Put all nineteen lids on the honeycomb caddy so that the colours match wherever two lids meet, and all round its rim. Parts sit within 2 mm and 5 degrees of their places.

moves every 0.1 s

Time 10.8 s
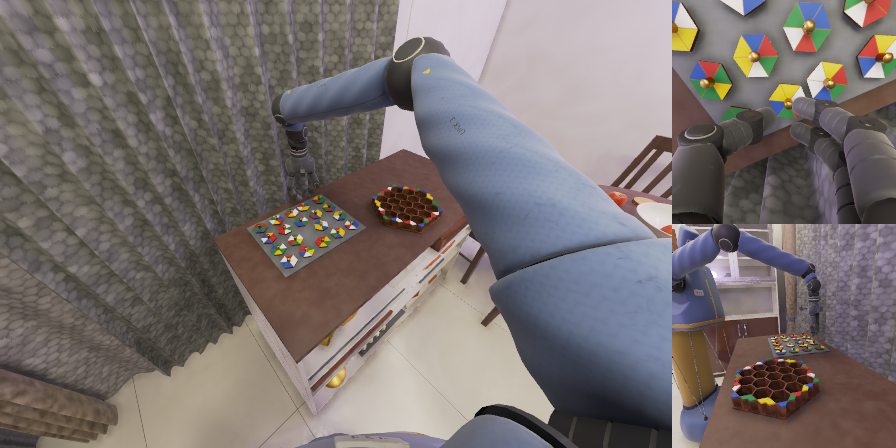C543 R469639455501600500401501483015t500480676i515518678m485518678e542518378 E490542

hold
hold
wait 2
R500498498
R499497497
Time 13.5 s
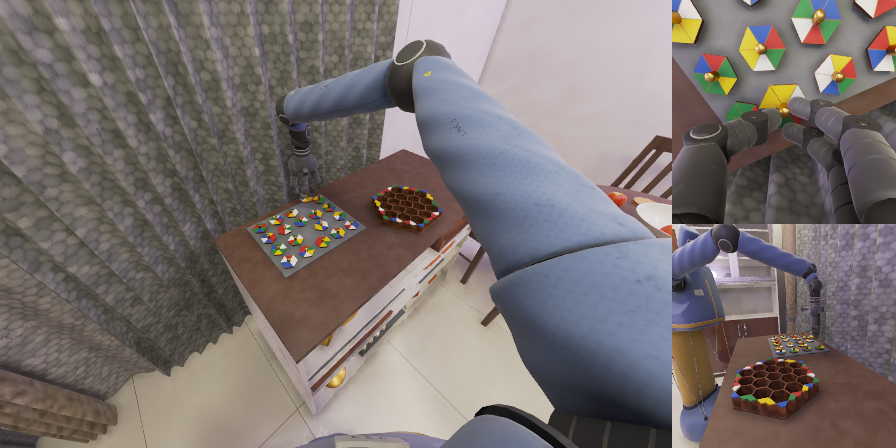C543 R473638458500600500401500483003t500486675i515513678m485509676e545517378 E490542

R558483507
R566494508499501500500t500505499m500499500e544495500
R566498508499501501500i500493498m500499500e543498500
R564498508t500505498e546508500
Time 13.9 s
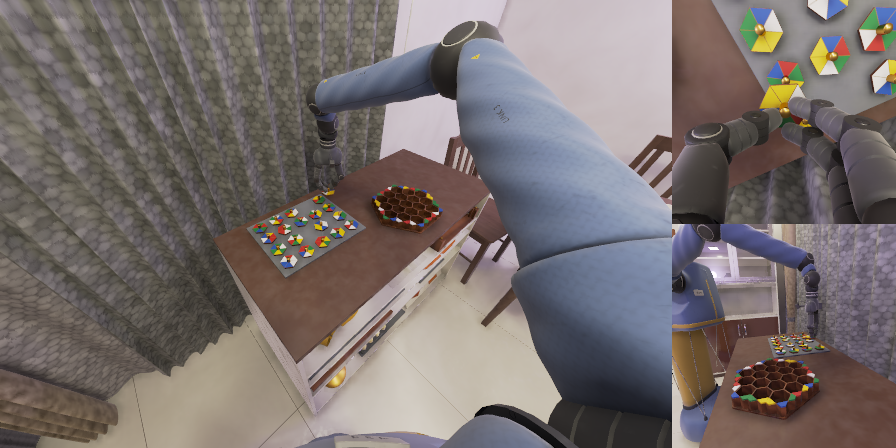C543 R498633462499600500401499484002t500487676i515514678m485508676e565512377 E490542

R565498508499501500500e544514500
R566499507499501500500e540510498
R565498508e536503495
R565498508500501500500e534503494
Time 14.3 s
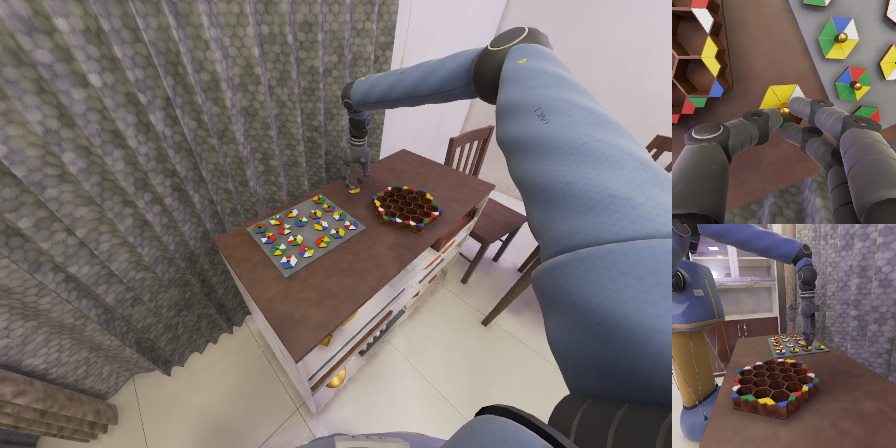C543 R526634465498600499401498485001t500487675i515514678m485508676e584514376 E490542

R564498507e531504494
R565498507499501500500e528505494
R565498508e528513495
R566498509500501500500e527517496
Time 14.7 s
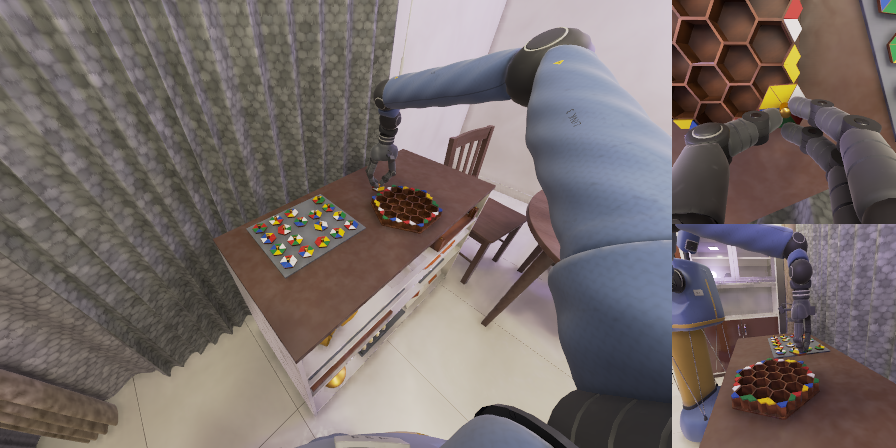C543 R553633469497600498401497487001t500487675i515514678m485508676e599515373 E490542

R566499508500501500500e523515496
R565498508i500492497m500499499e517511497
R564498507500501500500e512508498
R559499506
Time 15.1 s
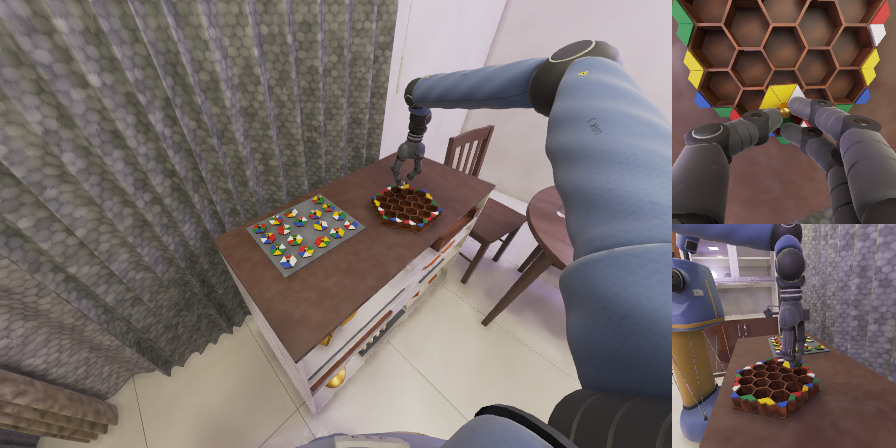C543 R581634473496600497401495488001t500487675i515514678m485507675e609518370 E490542

R553499506500501500500
R540501504
R527503503
R513504501
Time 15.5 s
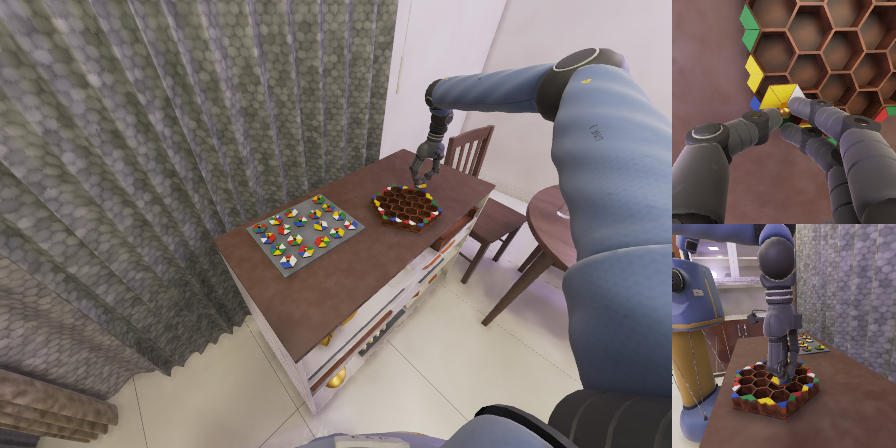C543 R599635476495600497401495489001t500487675i515513678m485507675e612521369 E490542

R503505499
R499503498
hold
hold
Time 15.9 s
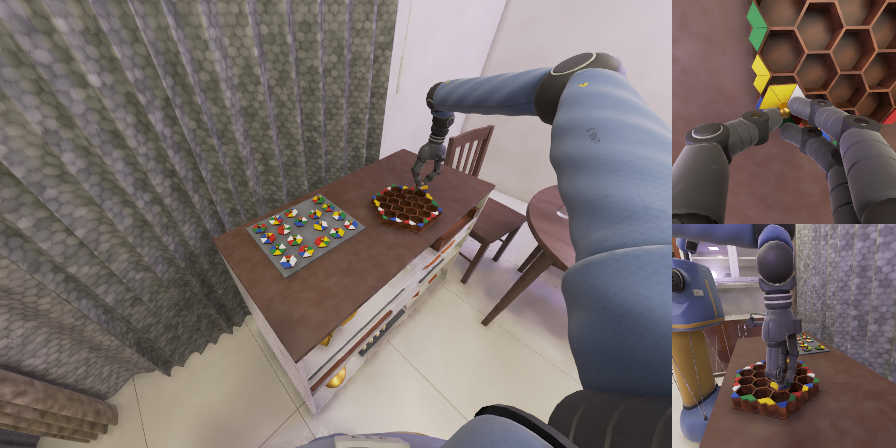C543 R600636476496600497401495489001t500487675i515513678m485507675e613522369 E490542

hold
hold
hold
R498498498
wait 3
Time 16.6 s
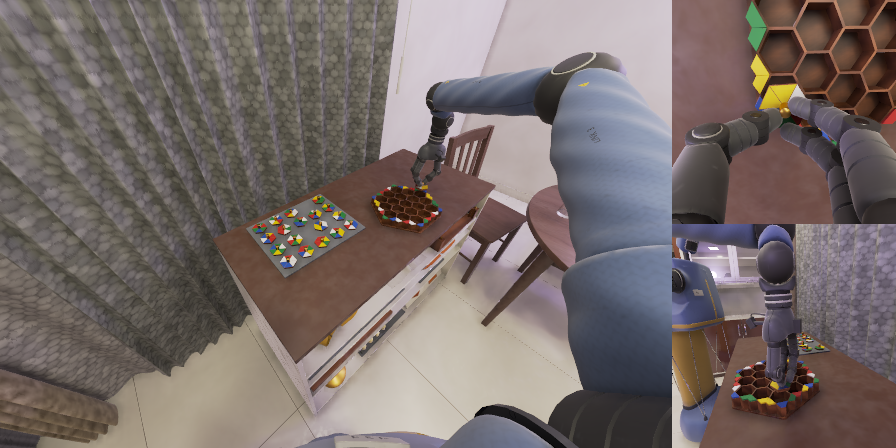C543 R600636476496600497401495489001t500487675i515513678m485507675e613522369 E490542

R500501495501503500500
R500504493503505501500
R501511494
R500516497e503523503
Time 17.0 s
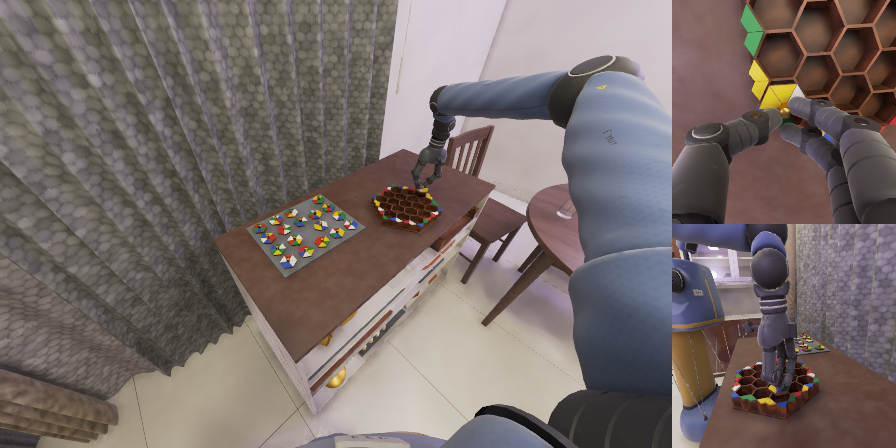C543 R600639475495600500400495493001t500487675i515513678m485507675e618523367 E490542

R498516499500501500500
R499511499
R499505498
R499502498
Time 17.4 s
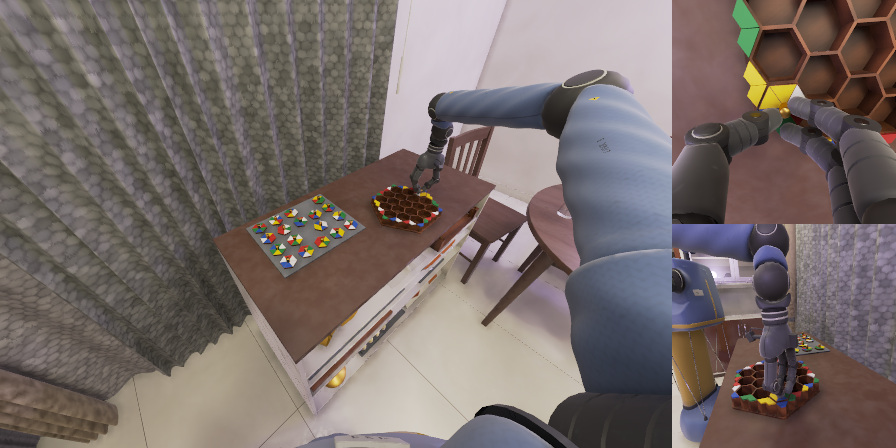C543 R600645474495600500400495494001t500487675i515513678m485507675e619529367 E490542

R499500498
hold
hold
hold
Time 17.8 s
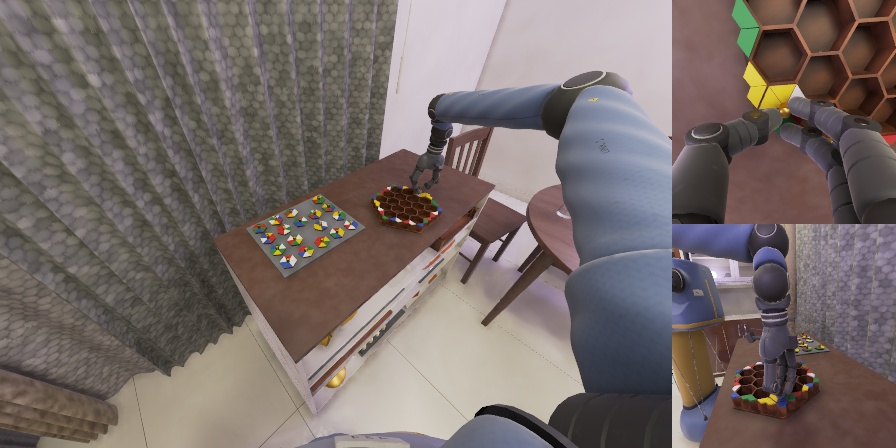C543 R600646474495600500400495494001t500487675i515513678m485507675e619529367 E490542

Rt500504499i500494498
R500496498t500501499i500498499
Rt500499500i500501500m500501500
Rt500498500i500502500m500502500
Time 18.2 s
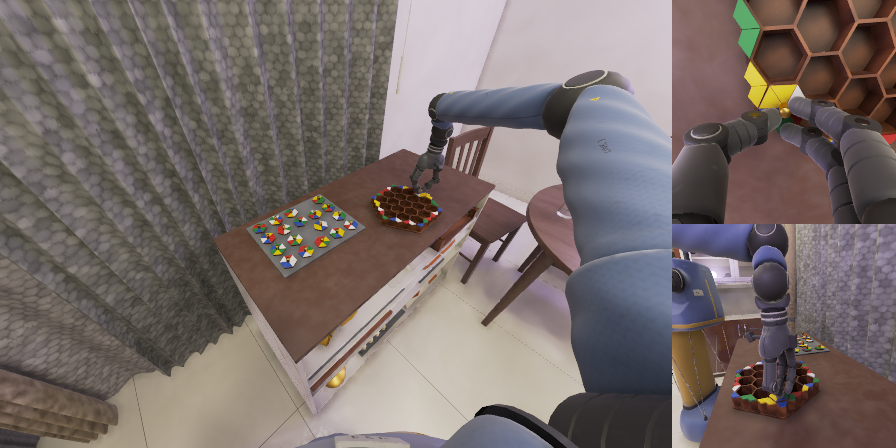C543 R600645474495600500400495494003t500485676i515514678m485507675e619529367 E490542

R499497499t500497500i500503500m500504500
R499494499t500497500i500503500m500504500
R499486499
R497479498t500498500i500502500m500505501
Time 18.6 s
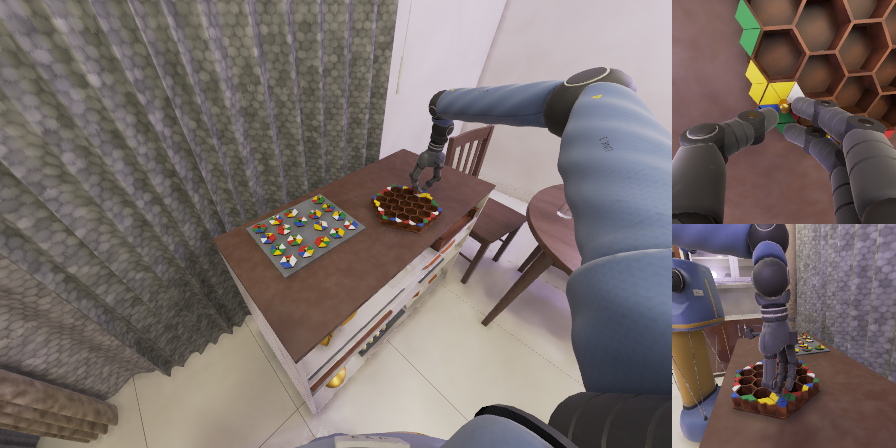C543 R600642474495600500400495494009t500482676i515517678m485511675e619528367 E490542

R487478497m500506502
R474484497t500498501m500506503
R457491497
R444496498m500503501
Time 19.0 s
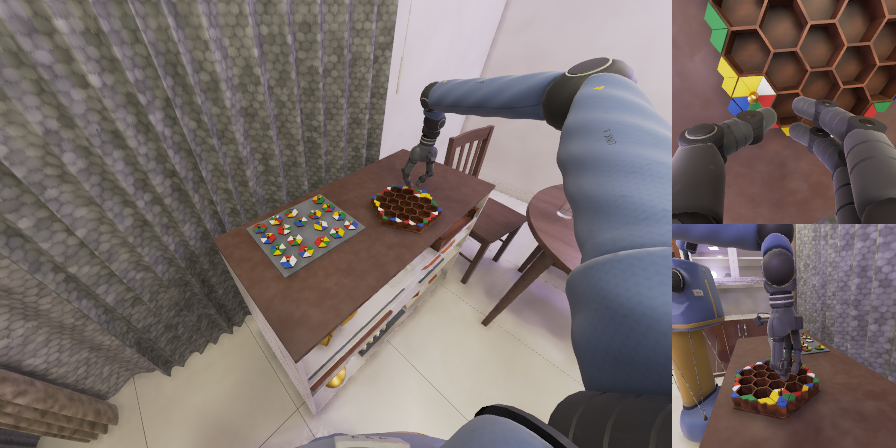C543 R590637474495600500400495494014t500481676i515518678m485517678e617524368 E490542

R438498497500499499500e469501514
R438498496e467500514
R439497496500500499500e466501513
R439498496
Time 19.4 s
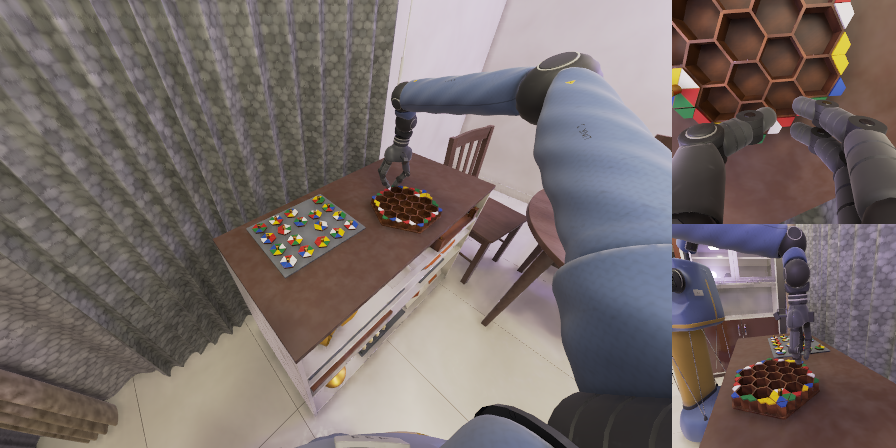C543 R562637473497600500400497494016t500480677i515518678m485518678e606523372 E490542

R438498497
R438499496500500500500
R438499496500500499500
R438498497e453505512
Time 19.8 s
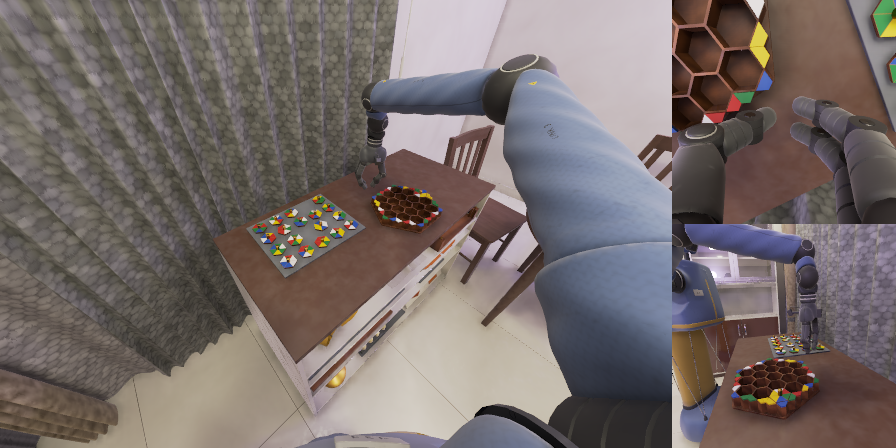C543 R536637472498600500400498494016t500480677i515518678m485518678e591524376 E490542

R438498497e451505511
R439498497500500499500e449506509
R439499496e447508508
R439498497
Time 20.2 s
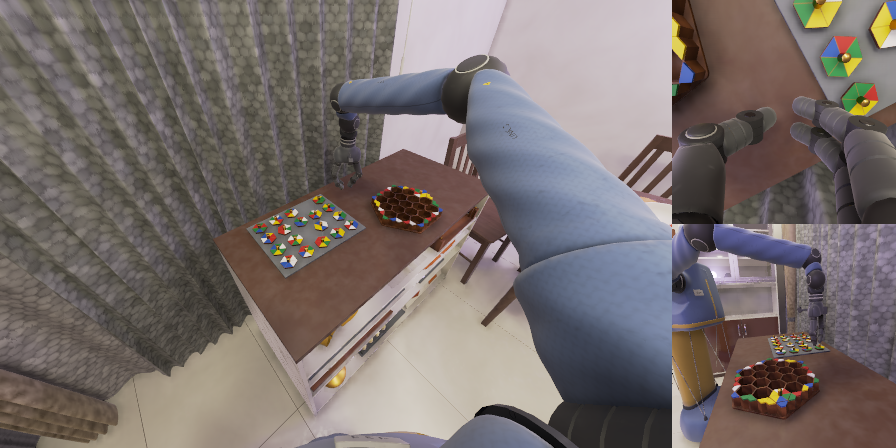C543 R511637471499600500400499494016t500480677i515518678m485518678e572525380 E490542

R439499496
R441501497501500499500
R448507497
R459514497500500499500
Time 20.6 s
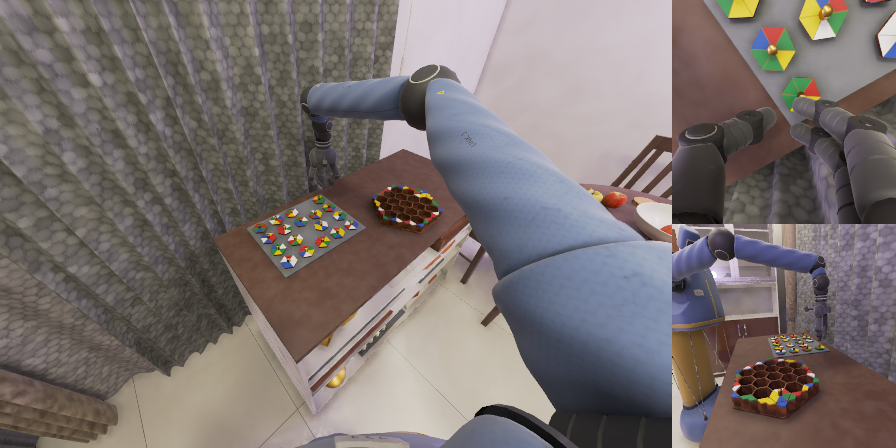C543 R488639471500600500400500494016t500480677i515518678m485518678e551528381 E490542

R476517498
R489514499
R498508498
hold
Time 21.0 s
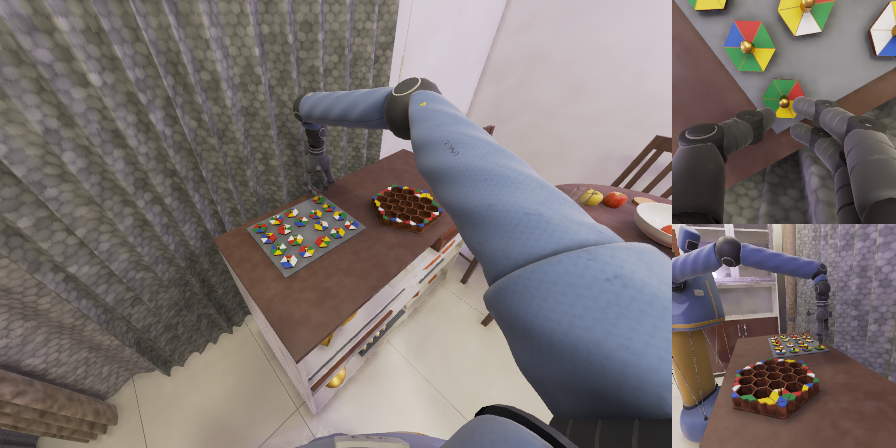C543 R484645470500600499400500494016t500480677i515518678m485518678e544534381 E490542

hold
hold
R499506498i500499500
R499512498t500503499i500497499m500498499
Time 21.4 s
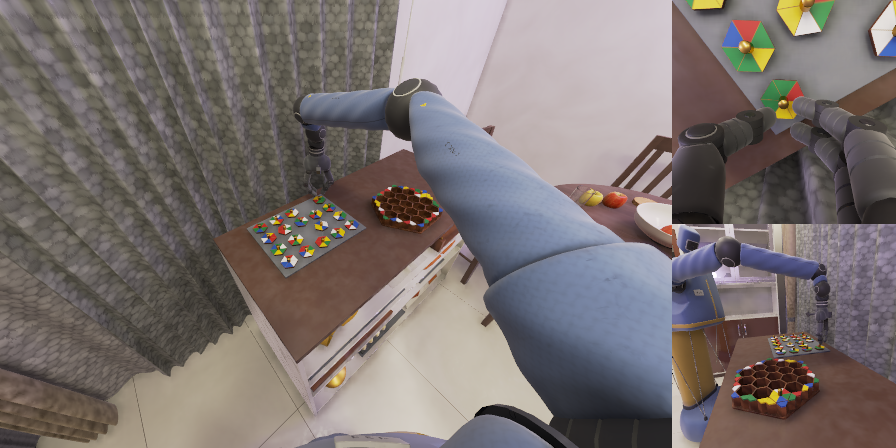C543 R484647470500600500400500494015t500480677i515518678m485518678e544534381 E490542

R500515498t500504500i500496500m500497500
R500511499t500502500i500499500m500499500
R500507498t500504499i500497499m500497499
R499501498t500501500i500499500m500499500
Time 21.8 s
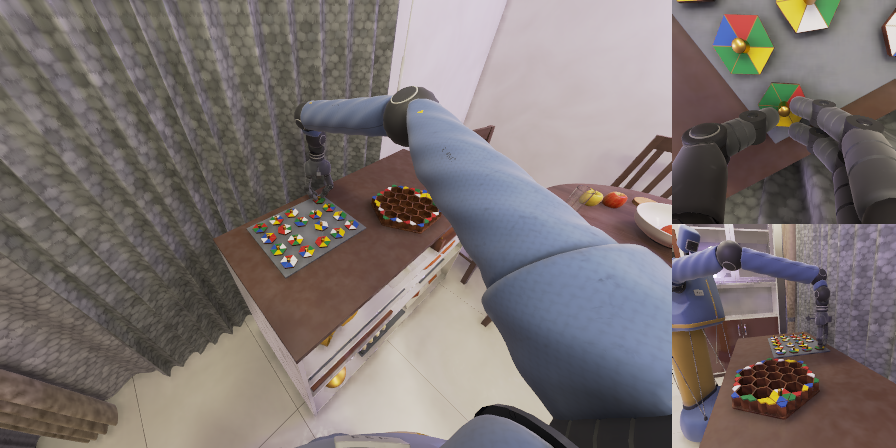C543 R484651470500600500400500494009t500484676i515515678m485516677e544538381 E490542

Rt500503499i500498499
Rt500504498i500496499m500497499
Rt500507497i500494498m500495498
R500496498t500506498
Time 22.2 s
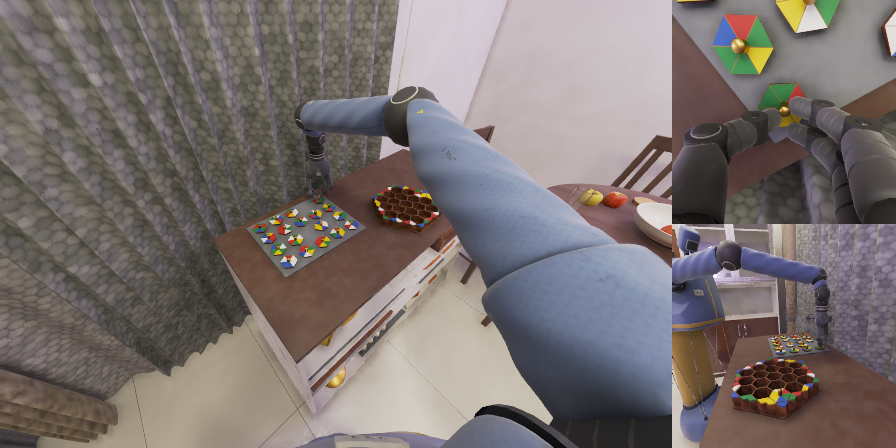C543 R483651470500600500400500494005t500486675i515514677m485513677e544538381 E490542

R501486498e496495499
R504474498500501500500t500504499m500499500e499485498
R516463497500504500500i500494498m500499500e513481499
R531461496500508500500e530479499
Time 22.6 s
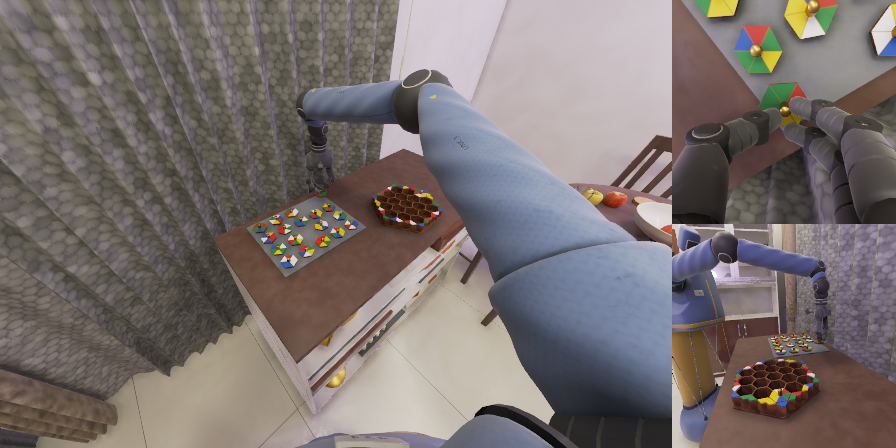C543 R486642470500600500400500496003t500487675i515514678m485511676e548530381 E490542

R549472495500513501500i500493498e545482500
R560487493499515501500e554486497
R566496493499516501500e556492496
R566498493499516500500
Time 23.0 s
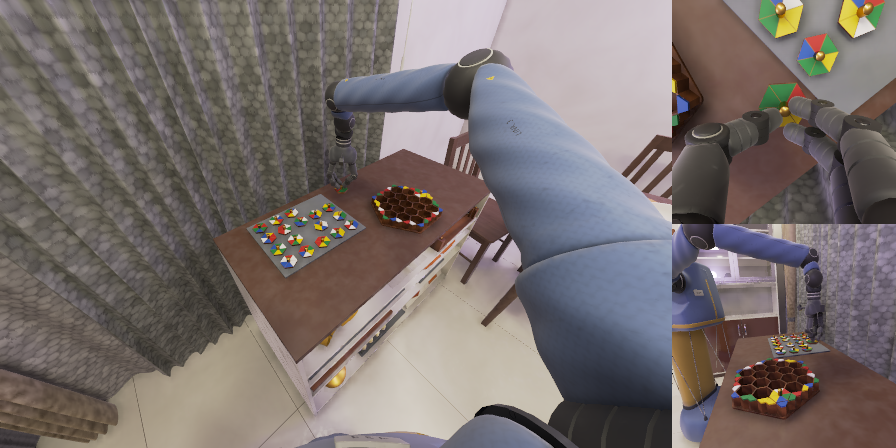C543 R509635468499600500401499516003t500487675i515514678m485510676e572522379 E490542

R565498493500517500500
R564497493500517501500
R566498493500516501500e551504489
R565498493500516501500e546503488
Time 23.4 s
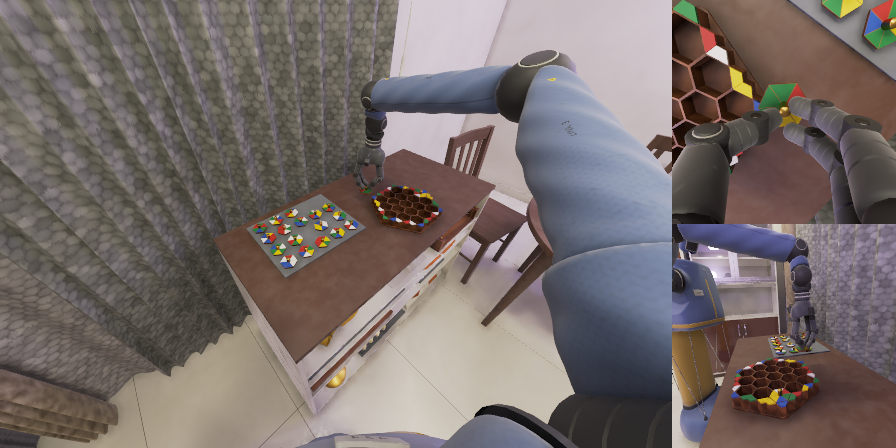C543 R540635466498600501409497542003t500487676i515514678m485510676e597523375 E490542

R565498493499516500500
R565498493499516500500
R565498493500516501500
R565498493500517501500e541506482
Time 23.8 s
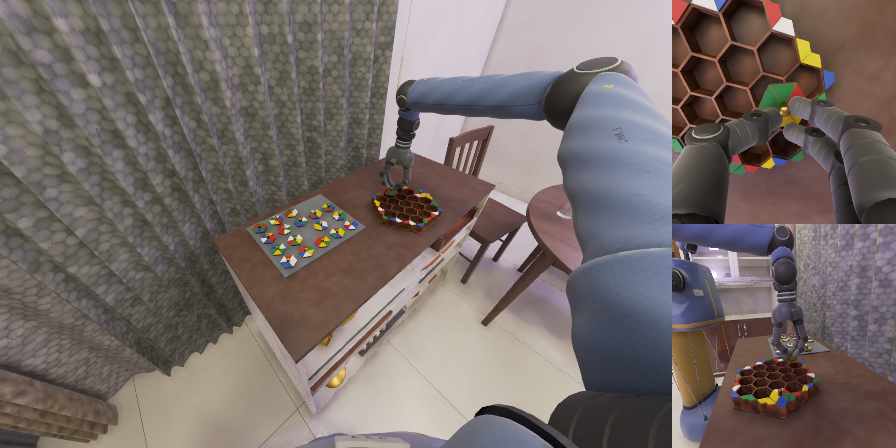C543 R564635464497600501420496560003t500487675i515514678m485510676e618524367 E490542

R566498493500517500500e536504482
R564498493500516500500e533505482
R559498493500515500500
R553498494500514500500
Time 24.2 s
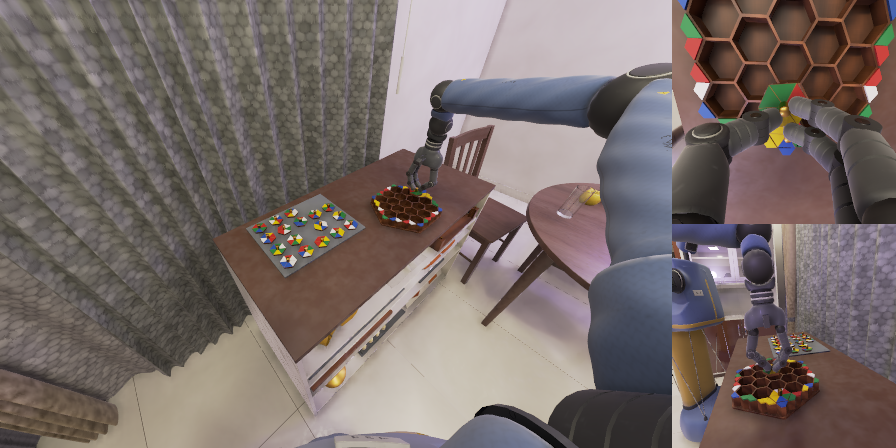C543 R594635461496600502438496579003t500487676i515514678m485510676e633525359 E490542

R540501496500510499500
R527503497501506499500
R512505498
R504505498500501500500
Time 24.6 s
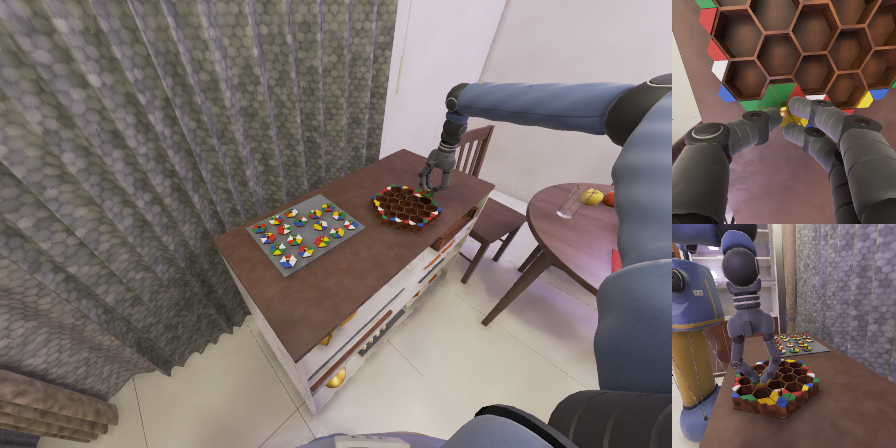C543 R604637460496600503445495583003t500487676i515514678m485510676e640528355 E490542

hold
hold
R498498499
hold
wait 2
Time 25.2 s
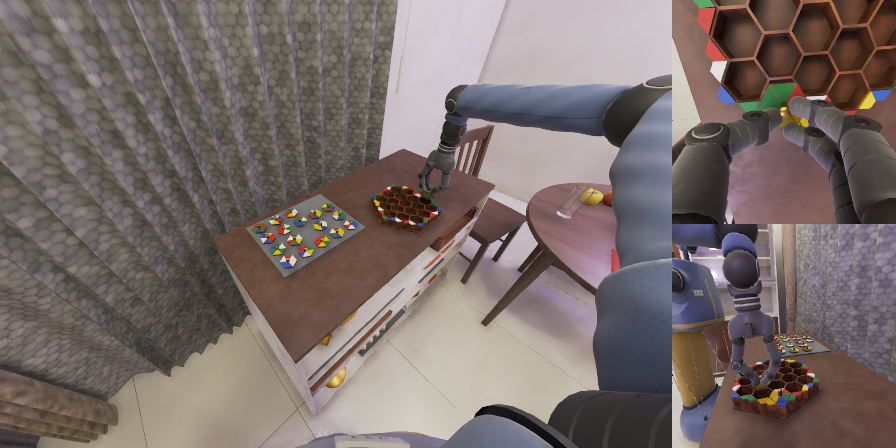C543 R604638460496600503445496583003t500487676i515514678m485510676e640528355 E490542

R499509498501500499500
R499518498502499499500e499510503
R500519498e498508503
R500511499t500503499i500494498e497509504
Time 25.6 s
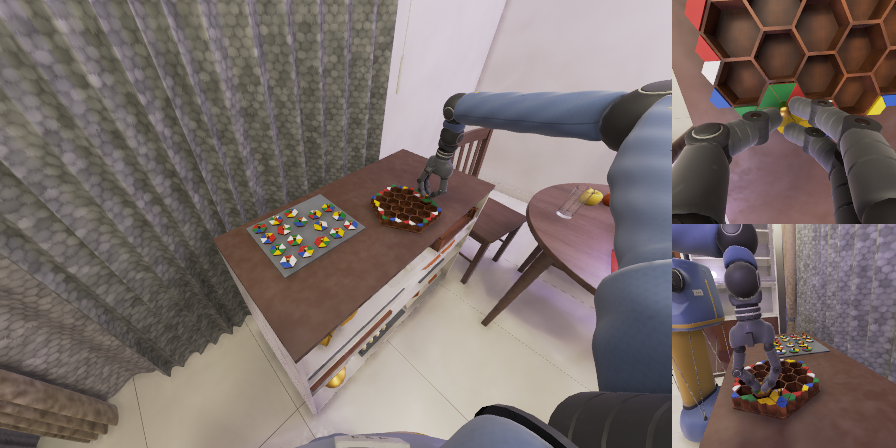C543 R604643460497600504444495583003t500487676i515514678m485510676e640530355 E490542

R499506498t500501499i500498499e498509503
R499503497t500499500i500501500m500501500e499507502
Rt500498500i500502500m500502500e498503502
Rt500497500i500503500m500504500
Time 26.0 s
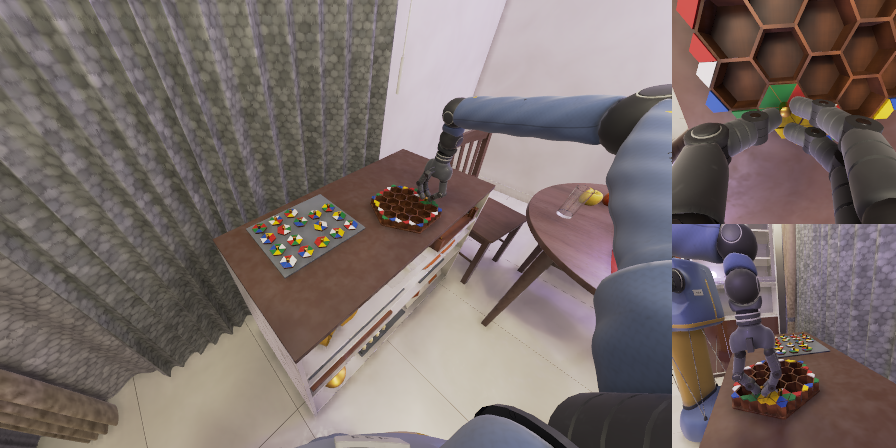C543 R604647460497600505444495583005t500486675i515515678m485511676e640532355 E490542

Rm500503500
Rt500497500
Ri500501500
hold
R500499499t500498501
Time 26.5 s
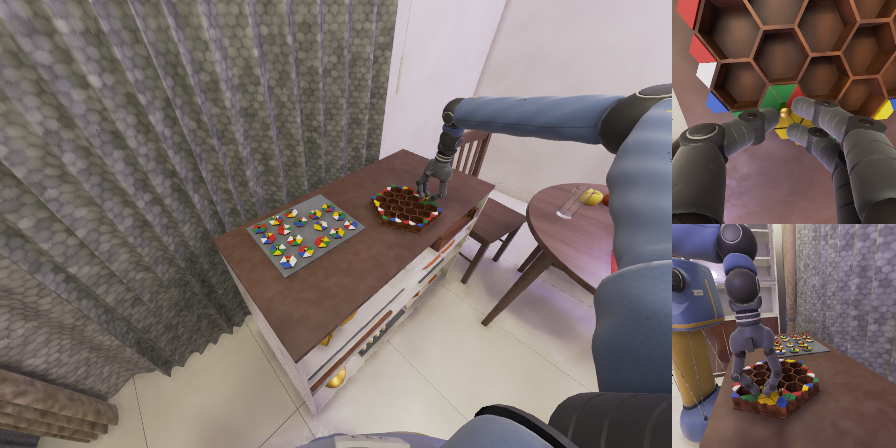C543 R604647460497600505444495583010t500483675i515518678m485514676e640532355 E490542

R501499499
hold
hold
Rt500498501
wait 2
R499489499
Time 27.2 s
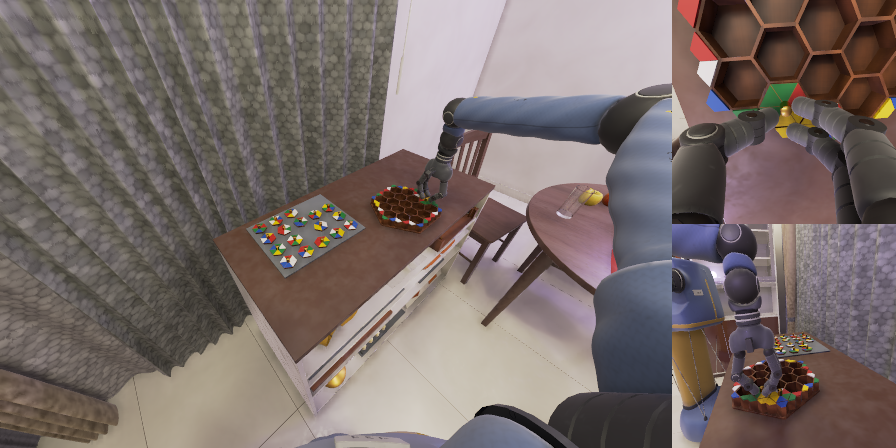C543 R605647460497600505444495583010t500483675i515518678m485514676e640532355 E490542

R497480499
R487476497
R473479494i500501500m500502501
R456486491500500499500t500499500m500503502
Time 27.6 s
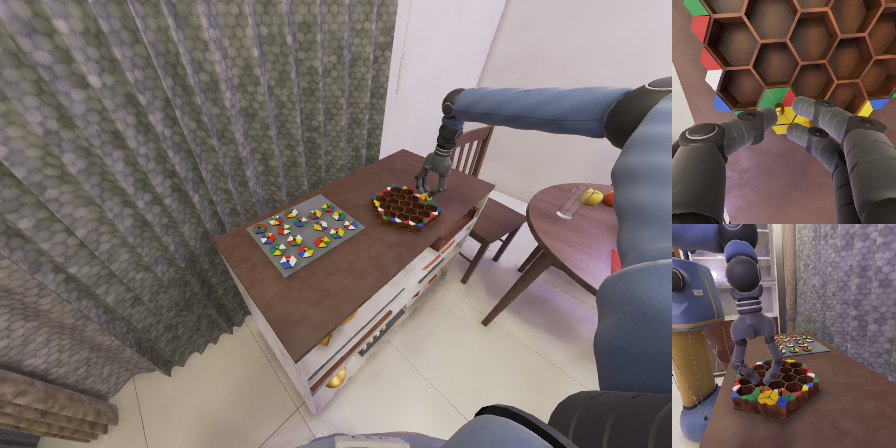C543 R601640460497600505444494583012t500481676i515518678m485514676e640528355 E490542

R442493488m500504502e479496514
R435498487499500499500e474498517
R435498487e472499518
R435498487499500500500e468492518
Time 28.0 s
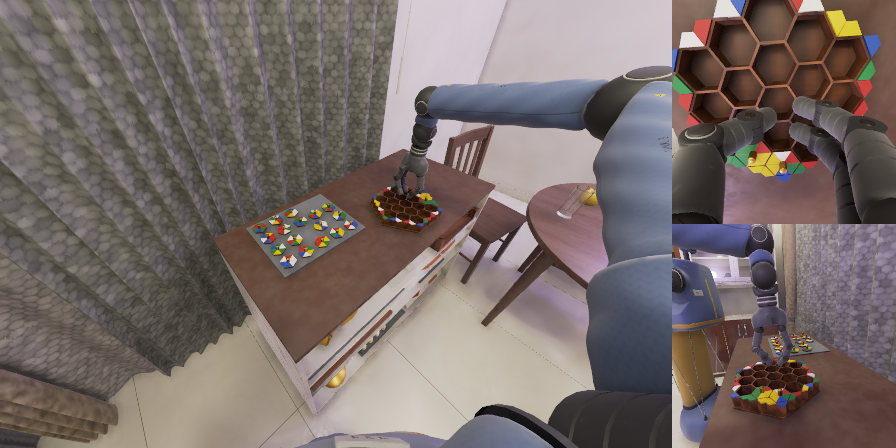C543 R575638455499600504444496583015t500481676i515518678m485517678e632526360 E490542

R436498486498500500500m500501500e465490518
R436497487e464493518
R436499487e464500518
R436499487499500500500e462502518
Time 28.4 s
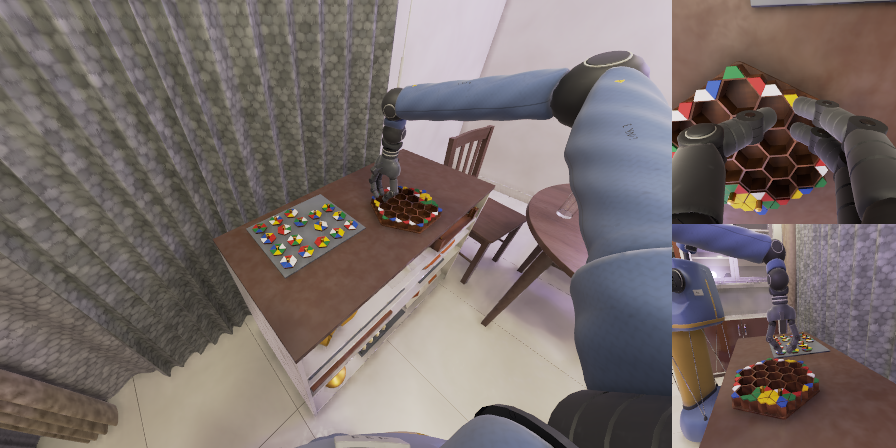C543 R551637450499600503444497583015t500481676i515519678m485518678e617522367 E490542

R436499486e462504517
R436498487499500500500e458503517
R437500487499499500500e453494515
R445506488499499500500e454493513
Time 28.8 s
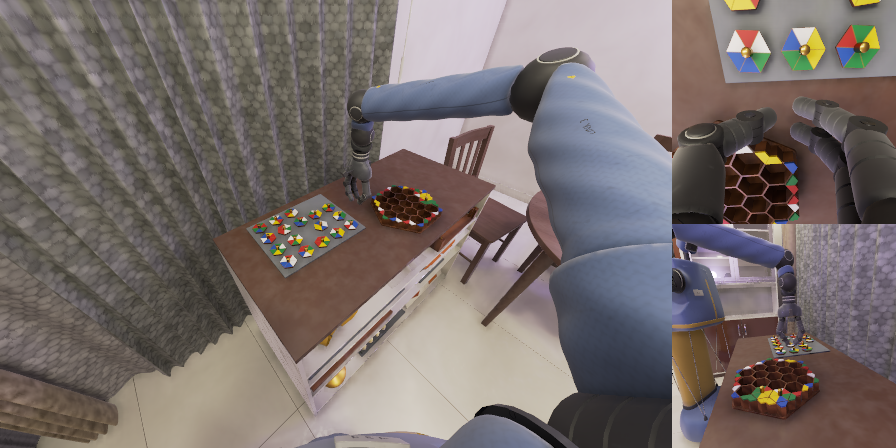C543 R521638445500600501444499583015t500481676i515519678m485518678e600520373 E490542

R456511490499500500500e463503511
R473514494e478512508
R487514497e490513505
R497509498
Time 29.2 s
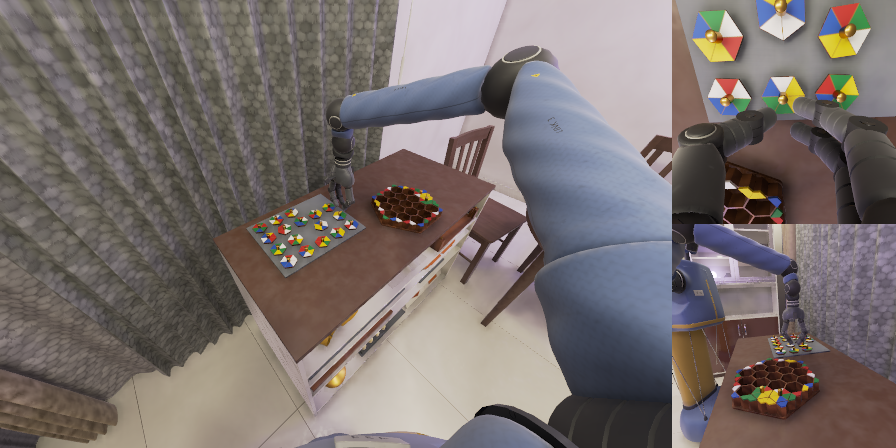C543 R509643442501600500444500583015t500481676i515519678m485518678e590522377 E490542

hold
hold
hold
hold
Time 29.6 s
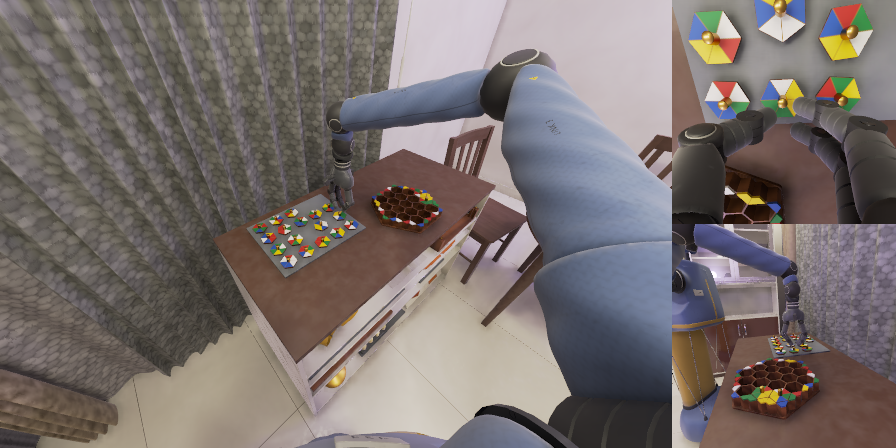C543 R509645442500600500444500583015t500481676i515519678m485518678e590522377 E490542

R500506498t500499500
R501513497t500502499i500498499m500498499
R500516497t500502500i500497500m500497500
R500512499t500501500i500499500m500499500
